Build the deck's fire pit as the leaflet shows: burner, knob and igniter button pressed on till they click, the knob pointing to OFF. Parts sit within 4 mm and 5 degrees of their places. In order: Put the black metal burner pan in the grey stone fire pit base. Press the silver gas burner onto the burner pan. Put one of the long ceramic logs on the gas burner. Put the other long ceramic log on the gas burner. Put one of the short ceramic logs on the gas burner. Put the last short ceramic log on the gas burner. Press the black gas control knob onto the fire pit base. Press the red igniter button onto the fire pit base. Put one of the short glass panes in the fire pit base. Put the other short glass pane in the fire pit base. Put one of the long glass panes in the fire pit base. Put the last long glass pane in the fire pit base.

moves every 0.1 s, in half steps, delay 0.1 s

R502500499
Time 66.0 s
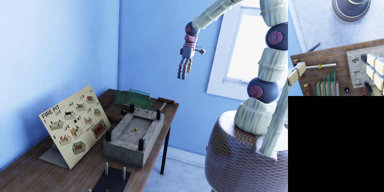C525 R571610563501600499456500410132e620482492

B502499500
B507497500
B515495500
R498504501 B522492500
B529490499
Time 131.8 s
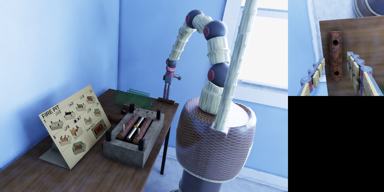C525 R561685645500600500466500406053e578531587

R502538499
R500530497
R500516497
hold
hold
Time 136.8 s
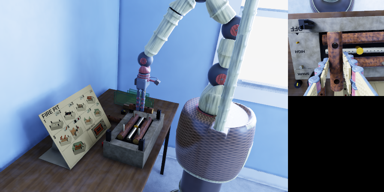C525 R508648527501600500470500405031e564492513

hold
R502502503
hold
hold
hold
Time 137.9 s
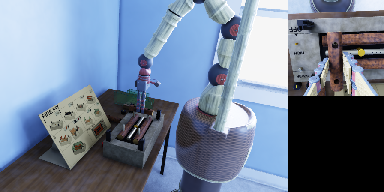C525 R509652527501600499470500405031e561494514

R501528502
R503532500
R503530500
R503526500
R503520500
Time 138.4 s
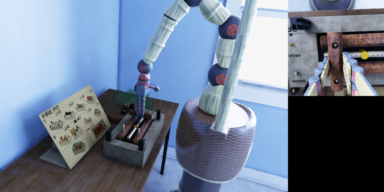C525 R508659527501600499470500405031e556498515

R503514500
hold
hold
R503504500500500500513
hold
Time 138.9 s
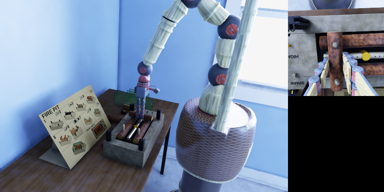C525 R508660527501600500470500405031e555498515

hold
hold
hold
hold
hold
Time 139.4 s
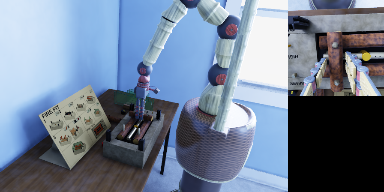C525 R508661527501600500470500405044e554499515

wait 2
R504480502
R502460503
R490438513500502500500
R474438525500502500503
R447458545
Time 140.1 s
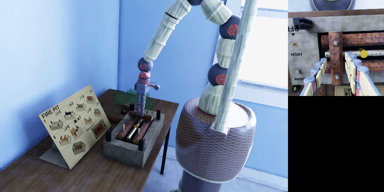C525 R506650529500600500469500405044e561493514

R429488559499502498504
R418506567
R418510570500502500505
R422512569501502502500
R425516567502504503503
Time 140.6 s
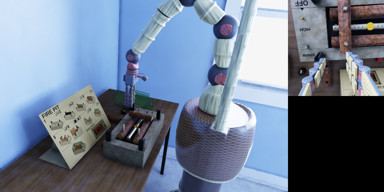C525 R487649544502600499467499405051e548500523

R427530563
R429546559
R440568550501502502500
R451582542501504502500
R467590530
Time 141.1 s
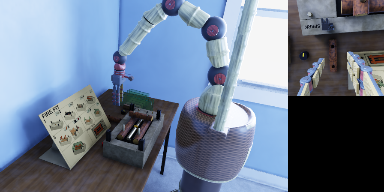C525 R470661558502600499465500406054e532515533

R482588519502502503500
R493574508
R498552501
R502528499
hold
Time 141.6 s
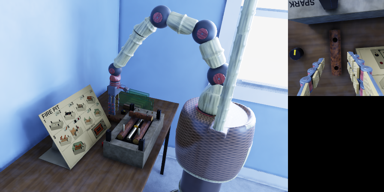C525 R465679562501600500464500407054e525527536

hold
hold
R508518501501500502497
R511536502500498503489
R510550500
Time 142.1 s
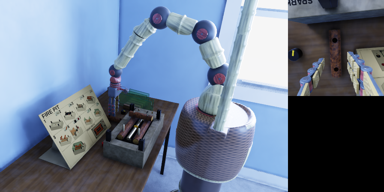C525 R466681561500600500464500407054e524528537

R504546502
R503540500500500500500
R503528500
R503514500
hold
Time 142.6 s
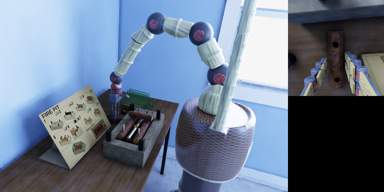C525 R467691561500600500465500406043e521535538

hold
R503502500500500500460
R503502500500500500460
R501502502500500500460
R501500502
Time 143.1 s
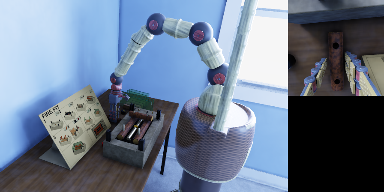C525 R467691561500600500465500406043e521535538

R503500500500500500460
hold
hold
hold
hold
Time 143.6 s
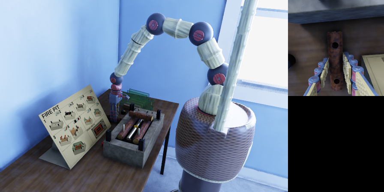C525 R467691561500600500465500406031e521535538

hold
hold
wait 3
R503498500
hold
hold
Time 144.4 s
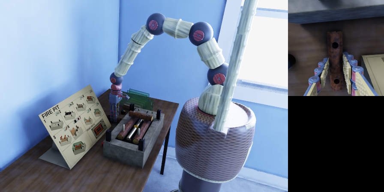C525 R467691561500600500465500406031e521534538

hold
R503476500
R502450499
R503418498
R506402495
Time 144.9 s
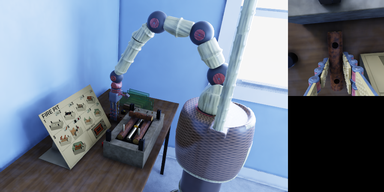C525 R467685561500600500465500406031e525528537

R506390491
R508386487499498498500
R510386480
R514388472
R518392464
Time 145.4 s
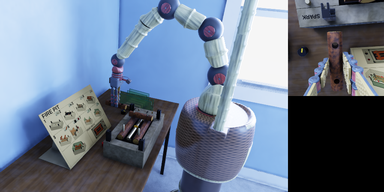C525 R468656558499600500466500406031e538509529

R522396456499498498500
R527406442
R528414431
R536430418499498498500
R540444410
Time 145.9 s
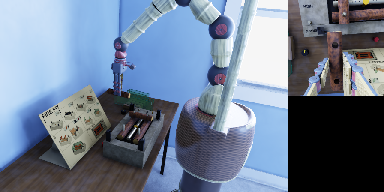C525 R474632544500600500467500406031e553494518

R542464400
R544476396
R546490392497498500500
R545496393
R545506393
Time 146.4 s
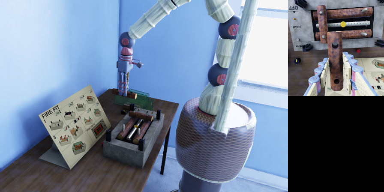C525 R485624518500600501468501405031e566487506

R546516395498498497500
R544538402
R538558411
R528580434
R519590456
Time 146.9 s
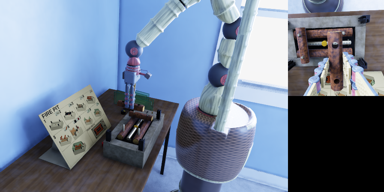C525 R495632493501600501469501405031e566489499

R513582478
R506560491
R503530498
hold
hold
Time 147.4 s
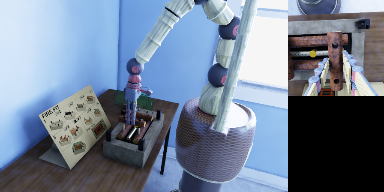C525 R497647489501600500469500405031e558494497

hold
R501502502
R501504502
R501504502
hold
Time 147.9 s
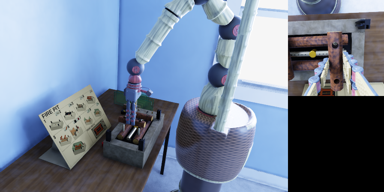C525 R497648489501600500469500405031e558494497

hold
hold
R501504502500498503500
R501510502
R501516502
R501518502
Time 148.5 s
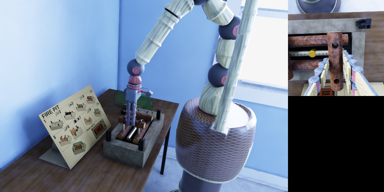C525 R496650489500600500470500405031e557495497

R501520502
R503522500
R503528500
R503534500
R503532500
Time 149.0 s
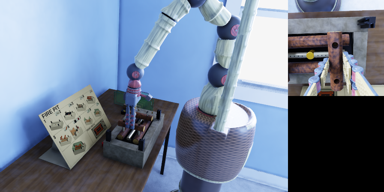C525 R496656489500600500470500405031e552498496

R503526500
R504518502
R504512502
R503506500
hold
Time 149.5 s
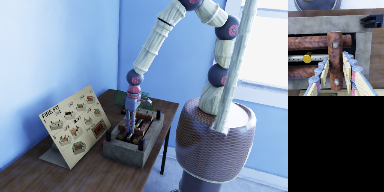C525 R496660489500600500470500405031e549501496

hold
R503504500500500500513
hold
hold
hold
hold
